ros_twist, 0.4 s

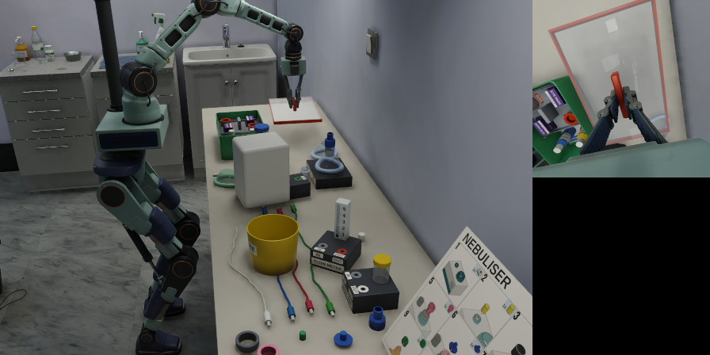R 604 205 144, 1 1 -100, 100 -1 1, 12. Base. Camera 349 -1827 793, 6 90 -43, 100 -8 -2

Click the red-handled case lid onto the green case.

twist: {linear: {x: -0.207, y: -0.076, z: 0.080}, angular: {x: 0.01, y: -0.01, z: 0.08}}
gripper: {position: 0.006}
cmd_vel: {linear: {x: 0.000, y: 0.000}, angular: {z: 0.000}}
